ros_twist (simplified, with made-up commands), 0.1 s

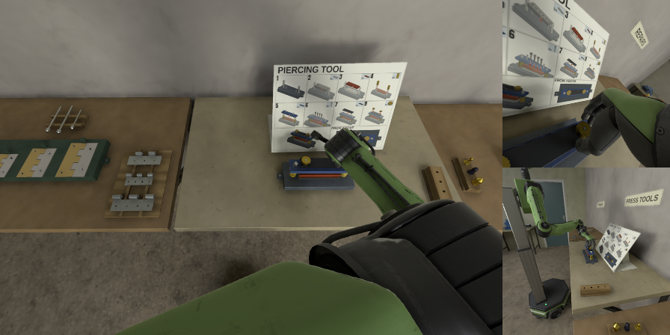R 384 -458 121, 0 -7 -100, 31 -95 6, 35, tips 15 22 124, 24 72 125, 6 72 125, -10 40 66. Base. Camera 112 -25 762, 48 -19 -86, -37 -93 0

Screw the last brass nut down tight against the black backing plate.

twist: {linear: {x: 0.000, y: 0.000, z: 0.000}, angular: {x: 0.00, y: 0.00, z: 0.00}}
gripper: {position: 0.029}
thumb: {thumb_x: 0.010, thumb_y: 0.057, thumb_z: -0.002}
index: {index_x: -0.005, index_y: -0.051, index_z: 0.000}
middle: {middle_x: 0.000, middle_y: -0.051, middle_z: 0.000}
ring: {ring_x: 0.000, ring_y: 0.000, ring_z: 0.000}
cmd_vel: {linear: {x: 0.000, y: 0.000}, angular: {z: 0.00}}
